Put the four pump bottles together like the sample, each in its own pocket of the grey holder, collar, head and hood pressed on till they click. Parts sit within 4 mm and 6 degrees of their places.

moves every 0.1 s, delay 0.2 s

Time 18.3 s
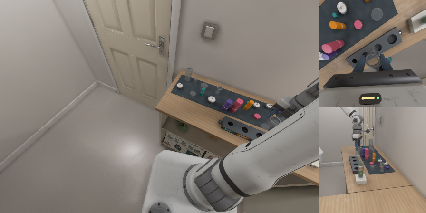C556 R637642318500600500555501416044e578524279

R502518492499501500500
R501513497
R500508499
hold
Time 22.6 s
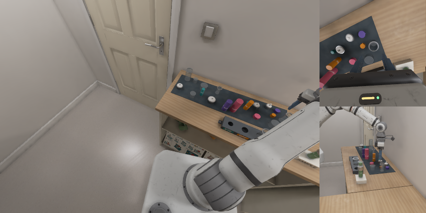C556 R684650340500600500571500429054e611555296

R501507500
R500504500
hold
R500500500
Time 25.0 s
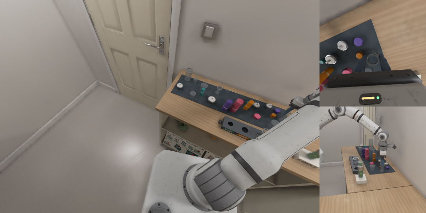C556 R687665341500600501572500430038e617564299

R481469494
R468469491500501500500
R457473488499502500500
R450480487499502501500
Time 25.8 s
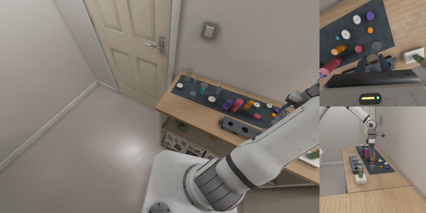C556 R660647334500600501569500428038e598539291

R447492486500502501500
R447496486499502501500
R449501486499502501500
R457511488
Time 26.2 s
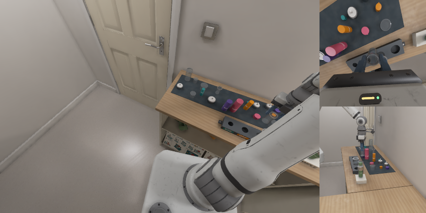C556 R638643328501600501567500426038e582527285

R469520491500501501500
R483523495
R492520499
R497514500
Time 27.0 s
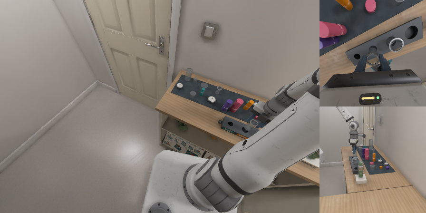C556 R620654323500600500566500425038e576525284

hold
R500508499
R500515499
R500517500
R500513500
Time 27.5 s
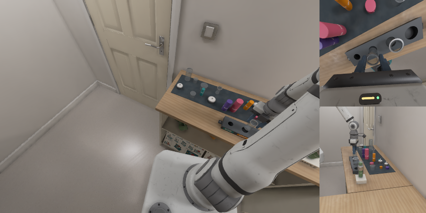C556 R621655323500600500566500425038e577525285

R499513500
R500514500
R500512500
R500506500
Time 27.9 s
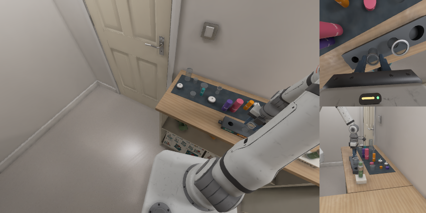C556 R621662323500600500566500425038e580528288

R499502499
hold
R500501500
hold
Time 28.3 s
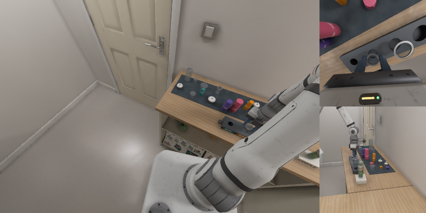C556 R621665323500600500566500425038e582529290

R500501500500500500514
hold
hold
hold
hold
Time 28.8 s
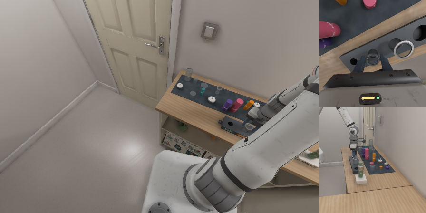C556 R621665323500600500566500425048e582529290

hold
R500492500
R500483501500500500496
R499473505
R497469511500498500500
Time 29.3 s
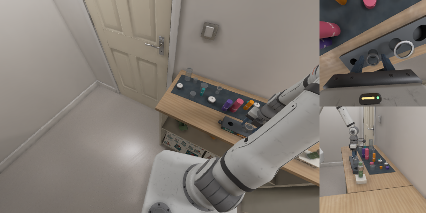C556 R621664323500600500566500425052e582529289

R493472526500496500500
R490480540500494500500
R488489549500493500500
R487495550500492500500
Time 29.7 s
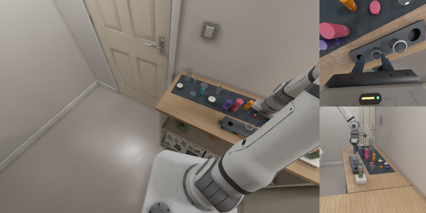C556 R619653329500600500568500427048e575525286

R487498550500492500500
R487500550500492500500
R487501551501492500500
R486501551501492500500
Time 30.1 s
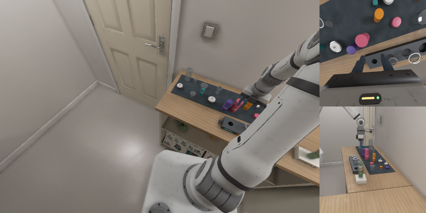C556 R614649349500600500576499435048e573528295

R486501550501492500500
R487501550500492501500
R487503551500492501500
R487505549501492500500
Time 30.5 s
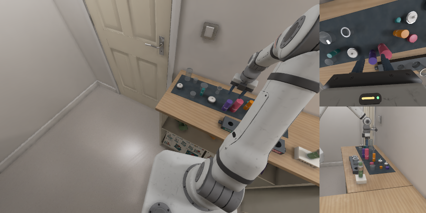C556 R608650371501600500583499444048e572534307

R489509543501493500500
R491511534501495500500
R495514522501497500500
R497515511500498500500
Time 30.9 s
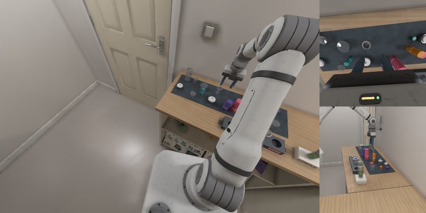C556 R603652391500600500589500454048e571543320

R499512504
R500507501
R500503500
hold
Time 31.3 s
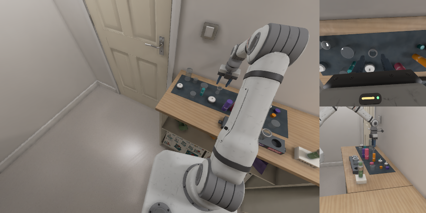C556 R602658397500600500590500457048e572549325

hold
hold
R500509499
R500517500
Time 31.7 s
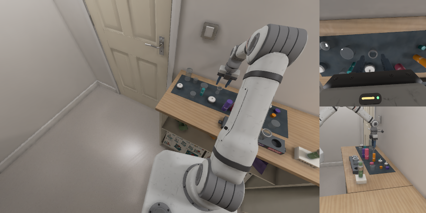C556 R602659397500600500590500457048e572550326

R501521500
R501517500
R500513499
R500509500501500500481
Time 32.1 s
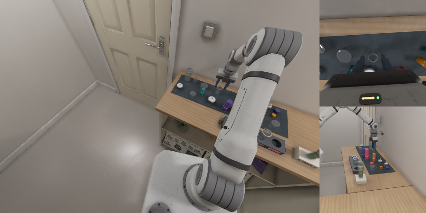C556 R602665397500600500590500457048e573552327

R500505500
R500502500
hold
hold
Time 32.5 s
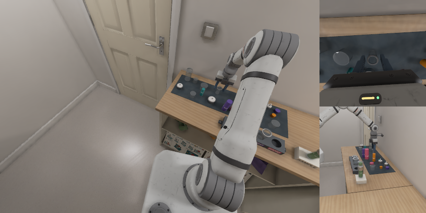C556 R602669397500600501590500457041e573554329

hold
hold
R500500500500500500494
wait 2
R500492499
R500483499
R500472498
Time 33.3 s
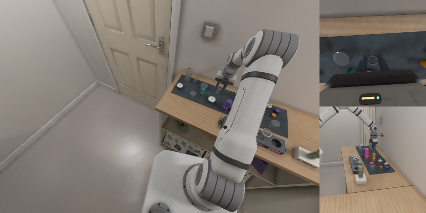C556 R602669397500600500590500457033e573554329

R500464496
R500460486500501500500
R501460474500503500500
R501468461499504500500
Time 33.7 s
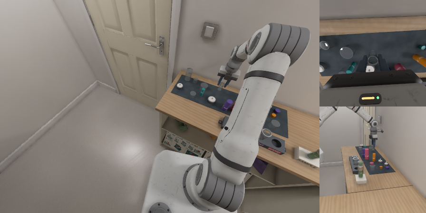C556 R602656396500600501590500457033e572549325

R501477453499504500500
R501486449499505500500
R502491448500505500500
R502494447500505500500
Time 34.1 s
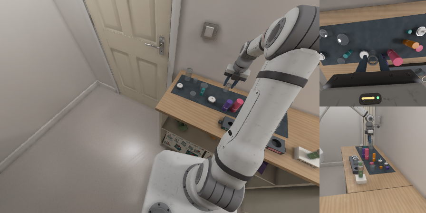C556 R602644379500600501587500452033e569536311

R502494447499505500500
R501495447499505500500
R501498448499505500500
R501507449500505500500
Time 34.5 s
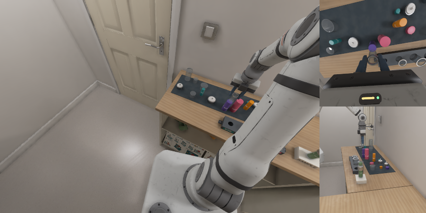C556 R603642357500600501584500445033e566526296

R502516453500504500500
R502524466499503500500
R501528480499502500500
R500527491
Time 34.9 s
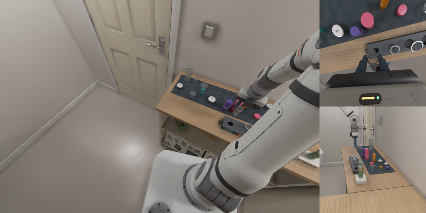C556 R603646337500600501580500440033e564521285

R500521497
R500513499
R500508500
R500504500
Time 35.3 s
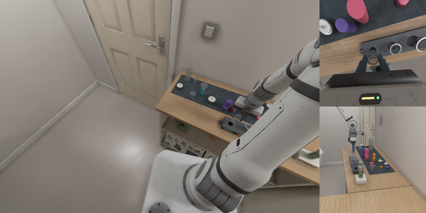C556 R603656333500600500579500439033e568524288

hold
hold
hold
R500506500
R499513500
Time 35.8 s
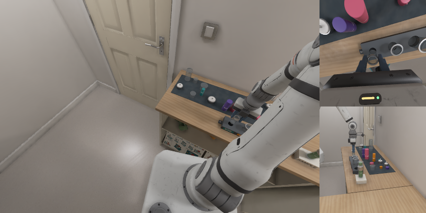C556 R603658333500600500579500439033e570524290

R499516500
R500513500
R500513499
R500514499
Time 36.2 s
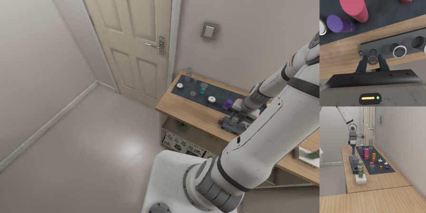C556 R603663333500600500579500439033e572526292

R500512500
R500507500
hold
hold
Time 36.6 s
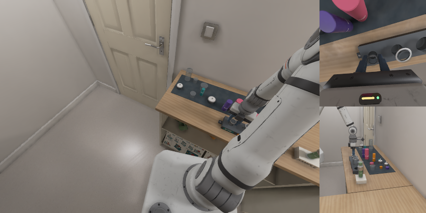C556 R603668333500600500579500439033e574529296

hold
R500500500500500500513
hold
hold
hold
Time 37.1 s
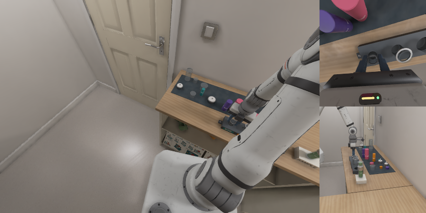C556 R603668333500600500579500439037e575529296

hold
hold
R500491500
R499482501500500500520
R495473508
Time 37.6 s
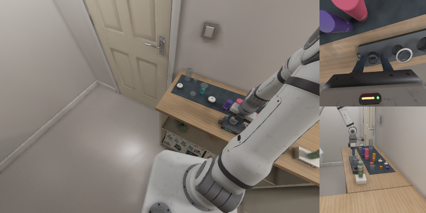C556 R603668333500600500579500439046e575529296

R491471517501498500500
R485474532501496499500
R478481544502495499500
R474487550502495499500
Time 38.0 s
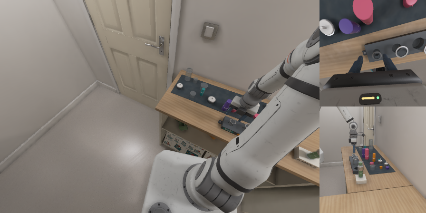C556 R601657338500600501580500440063e569525292

R474491551502495500500
R475492551502494500500
R474493552502494499500
R474493552503494499500
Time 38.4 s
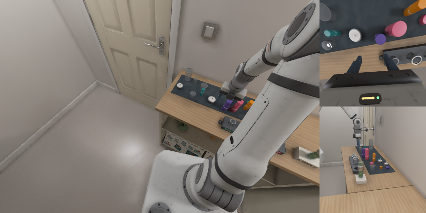C556 R590652359502600503584500446066e563526297

R474493551503494499500
R475492551503495499500
R474493551502495499500
R474493551502494500500
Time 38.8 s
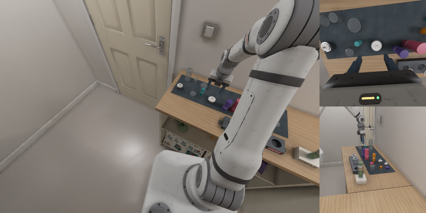C556 R579648380503600507589500454066e558530307

R474493551502494500500
R474493551503494499500
R474493551503494499500
R474494551503495499500
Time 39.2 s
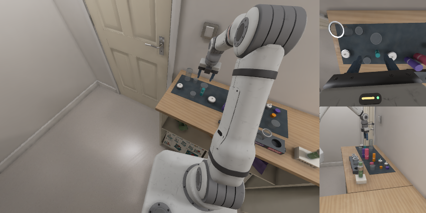C556 R568645402504600509592500461066e554537318

R474496550502495499500
R477501545502495499500
R481506537502496500500
R488511524502497500500
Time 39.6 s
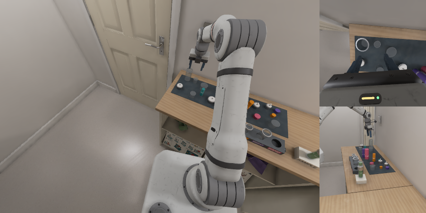C556 R557643423505599512595500469066e549548329

R494513513
R497511505
R499508501
R500504500
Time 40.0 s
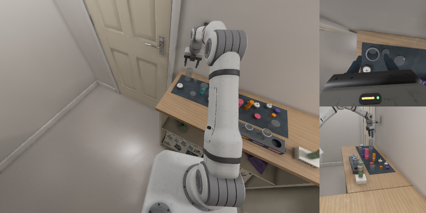C556 R553648433504599514596500472066e546557337

hold
hold
hold
R500508500
R501517500
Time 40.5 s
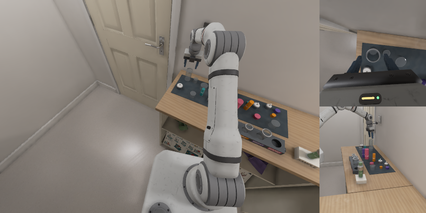C556 R553649433504599514596500472066e546558338

R501520500
R501517500
R500512499
R500508499500499500481
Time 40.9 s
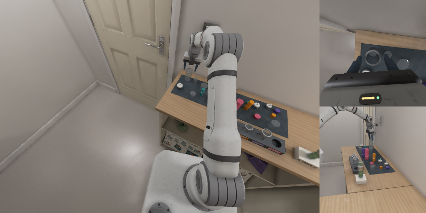C556 R553656433504599514596500472066e547560339

R500505500
R500503500500500500500
hold
hold
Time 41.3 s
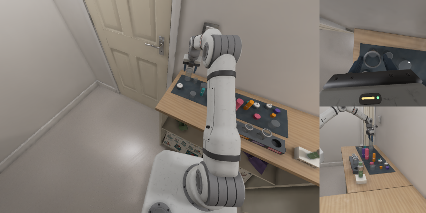C556 R553659433504599514596500473055e547562340

hold
R500500500500500500494
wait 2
R500491500
R500481500
R500468500
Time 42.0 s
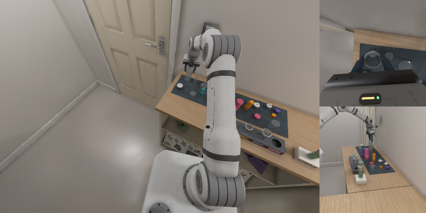C556 R553659433504599514596500472050e547562340

R501460498
R506454492500501500500
R513453484500503500500
R523462472500506500500
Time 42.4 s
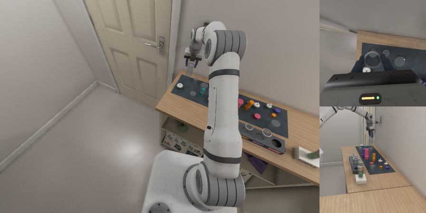C556 R554645432504599515596500472050e547558337

R530475462500508500500
R534487457500508500500
R536494456499509500500
R537498455499509500500
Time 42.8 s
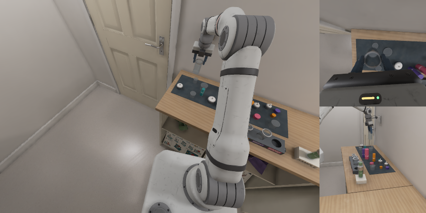C556 R564632420505599515593500464050e550544326

R537499455500509500500
R536498455500509500500
R536498455499509500500
R536499455499509500500
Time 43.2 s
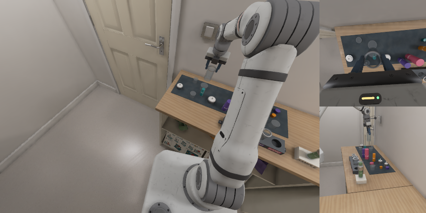C556 R579631401507599514588501452050e555534313

R536499455499509499500
R536499455500509499500
R536499455500509500500
R537499455500509500500
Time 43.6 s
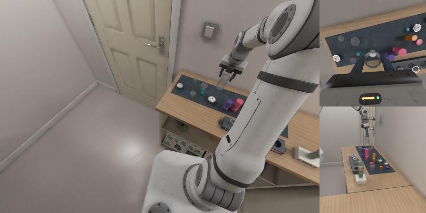C556 R594631382509599512581500441050e559527301

R537498455499509500500
R536499455499509500500
R536499455499509500500
R536499455500509499500
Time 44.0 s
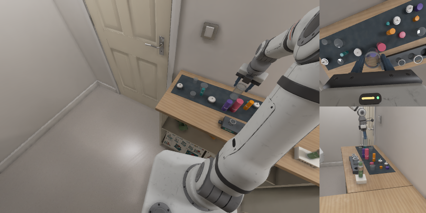C556 R609630363510599511572501431050e563523290

R536499455500508499500
R536499455500509500500
R537499455499509500500
R537499455499509500500
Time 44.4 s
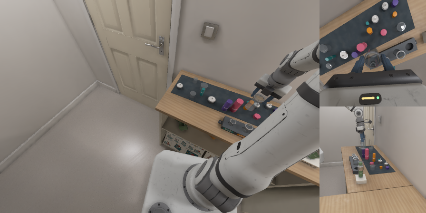C556 R625630344512599510563501423050e566521282

R536499455499509499500
R536500455500509499500
R536503456500509500500
R535510457499508500500
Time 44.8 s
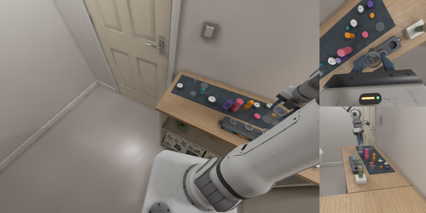C556 R640630325513599508552500415050e570520276

R533518461499508500500
R524527471500506499500
R515531482500504499500
R507529492
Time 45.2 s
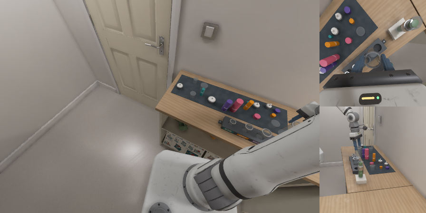C556 R654635308513599507542501409050e577522272

R503522497
R500515500
R499509500
hold
